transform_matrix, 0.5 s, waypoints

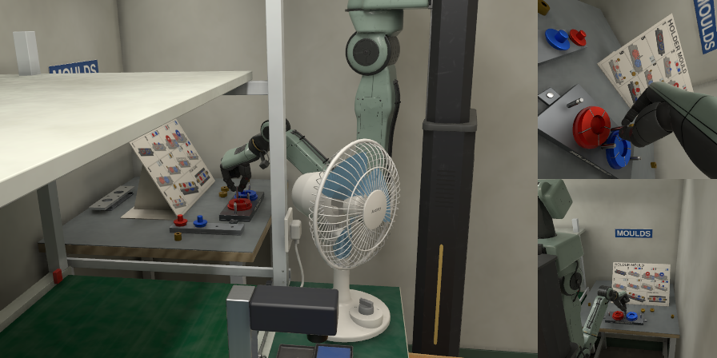R 517 -92 873, 16 -39 -91, 98 13 11, 0, tips 19 45 149, 22 67 151, 8 54 76, -13 52 67. Base. Camera -149 1437 1371, 33 -90 -27, -94 -33 -3
matrix: -0.077 0.985 0.155 0.517 0.912 0.132 -0.388 -0.092 -0.402 0.112 -0.909 0.873; gripper: 0.000; thumb: 0.019 0.045 0.149; index: 0.022 0.067 0.151; middle: 0.008 0.054 0.076; ring: -0.013 0.052 0.067
base: 0.000 0.000 0.000

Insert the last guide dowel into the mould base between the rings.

matrix: -0.066 0.982 0.179 0.516 0.916 0.131 -0.379 -0.092 -0.396 0.139 -0.908 0.869; thumb: 0.021 0.054 0.146; index: 0.023 0.058 0.148
